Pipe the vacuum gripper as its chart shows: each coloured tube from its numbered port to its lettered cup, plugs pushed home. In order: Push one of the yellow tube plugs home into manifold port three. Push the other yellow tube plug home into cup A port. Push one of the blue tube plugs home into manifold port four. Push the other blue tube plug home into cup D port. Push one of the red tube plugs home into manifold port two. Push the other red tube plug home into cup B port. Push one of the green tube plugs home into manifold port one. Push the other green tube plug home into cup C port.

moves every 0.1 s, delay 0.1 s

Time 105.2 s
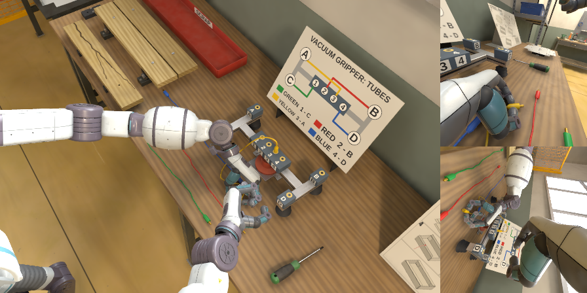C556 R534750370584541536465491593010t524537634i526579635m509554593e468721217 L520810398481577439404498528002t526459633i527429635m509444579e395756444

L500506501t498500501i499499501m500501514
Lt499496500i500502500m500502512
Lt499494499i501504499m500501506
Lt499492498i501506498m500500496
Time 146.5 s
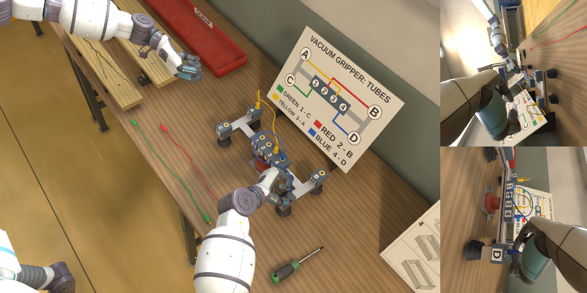C556 R560778391580560496514488598000t522545632i527573634m509555583e484738257 L488751498590541511483510598009t524463633i526421635m509445593e338682499

R491492500i499506501m500500509
R485489502t500498500i499502500m499501507
R479491504500501501500
R471493513504503506500i500499500
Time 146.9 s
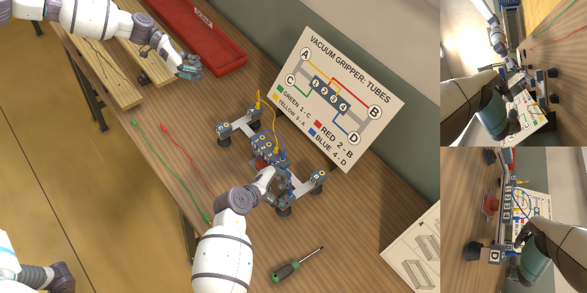C556 R556776391580559496514488598011t525536634i526580635m509554595e484737256 L489750497590541511483510598009t524463633i526421635m509445593e338682499

R463498524508505513500
R458503532510507517500m501500500e500517527
R456505536510509519500m501499498e499519532
R456507537511509519500m500499497e496522534
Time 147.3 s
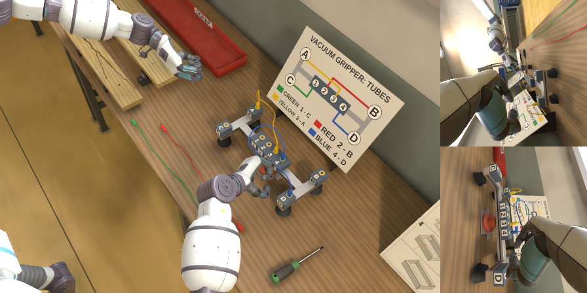C556 R541774400570572498523481596010t524537633i526580635m508555597e483742262 L489750497590541511483510598009t524463633i526421635m509445593e337682499

R455506537511508519500m500500497
R455508536511508519500
R456507536512509519500
R457508536512509520500e485526533
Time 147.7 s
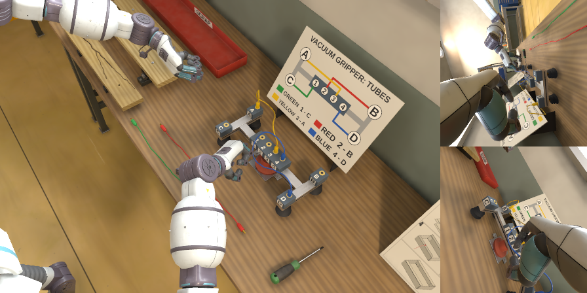C556 R521778416546588504541475588010t524537633i526579635m509554593e481752276 L489751498590541511483510598009t524463633i526421635m509445593e337682499

R457508536511508519500e484524532
R456508536511508519500e481525531
R455508536512509519500e477528531
R456509535512509519500e473528530
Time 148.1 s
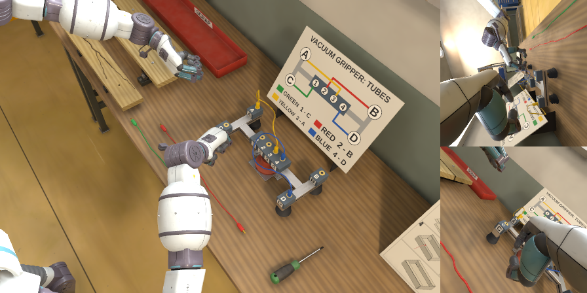C556 R501781432520597516559475577010t524537633i526579635m509554593e474763290 L489751498590541511483510598009t524463633i526421635m509445593e337682499

R456509535512508519500e470528529
R456509536512508519500e468527528
R456511535512509519500e465528527
R455510535512509519500
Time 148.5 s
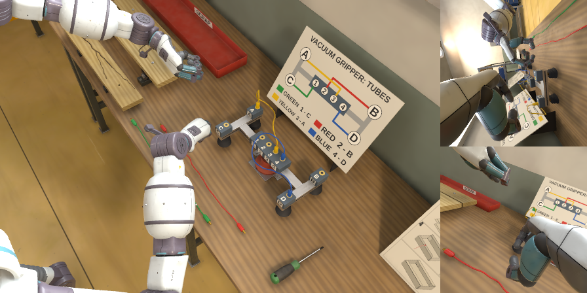C556 R481785448495595532574483565010t524537633i526579635m509554593e461775303 L489751498590541511483510598009t524463633i526421635m509445593e338682499

R456511535511508518500
R461517532510507516500e462521519
R467523528510507514500e478512510
R478529520507505510500e486508503
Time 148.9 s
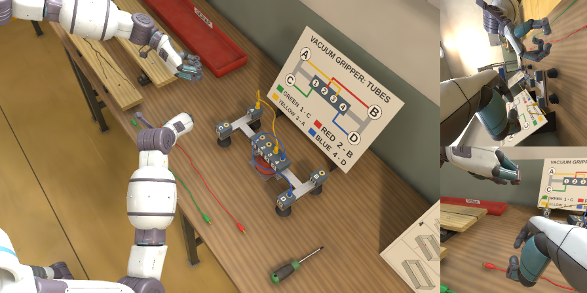C556 R461790464474584548584495554010t524537633i526579635m509554593e445785314 L489751498590541511483510598009t524463633i526421635m509445593e337682499

R487532514504503507500e485509501
R493528509503502504500e485508500
R495521506502501502500
R498511503
